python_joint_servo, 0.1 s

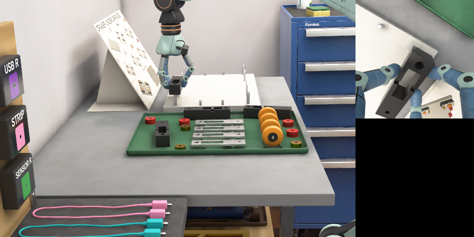R joints 15 43 60 3 66 -22, 601 -164 841, 1 -1 -100, 99 11 1, 40, tips 0 -31 146, 22 15 145, -21 15 145. Torso joints 159. Base. Camera 243 1546 1238, 19 -94 -28, -98 -19 -4
arm.servo_j([0.261, 0.750, 1.044, 0.048, 1.147, -0.387])
arm.gripper.move(0.040)
arm.move_thumb(0.000, -0.031, 0.146)
arm.move_index(0.022, 0.015, 0.145)
arm.move_middle(-0.021, 0.015, 0.145)
torso.move(0.159)
base.move(0.000, 0.000, 0.000)

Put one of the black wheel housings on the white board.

arm.servo_j([0.260, 0.755, 1.051, 0.048, 1.134, -0.386])
arm.gripper.move(0.025)
arm.move_thumb(0.000, -0.024, 0.144)
arm.move_index(0.019, 0.011, 0.144)
arm.move_middle(-0.018, 0.011, 0.143)
